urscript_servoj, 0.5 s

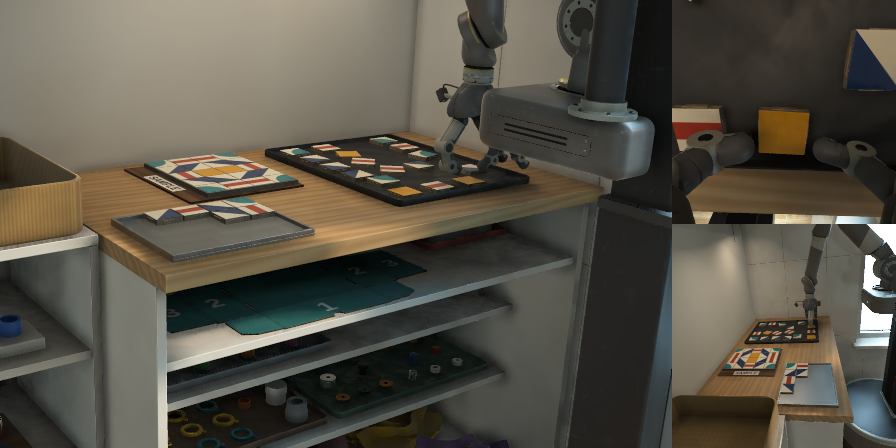R joints 1 37 -23 126 30 28 31, 448 -152 34, 0 1 -100, -5 -100 -1, 49, tips 0 -37 159, 30 122 159, 0 35 161, -30 122 159. Torso joints 765. Base. Camera -820 1243 498, 73 -61 -30, -63 -78 4
servoj([0.0131, 0.6418, -0.4065, 2.2035, 0.5242, 0.4870, 0.5447])
rq_move(173)
set_thumb([0.000, -0.037, 0.159])
set_index([0.030, 0.122, 0.159])
set_middle([0.000, 0.035, 0.161])
set_ring([-0.030, 0.122, 0.159])
set_torso([0.765])
set_base([0.000, 0.000, 0.0000])

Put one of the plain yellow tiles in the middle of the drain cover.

servoj([0.0442, 0.6816, -0.3669, 2.2001, 0.5724, 0.4402, 0.5326])
set_index([0.030, 0.125, 0.157])
set_ring([-0.030, 0.125, 0.156])
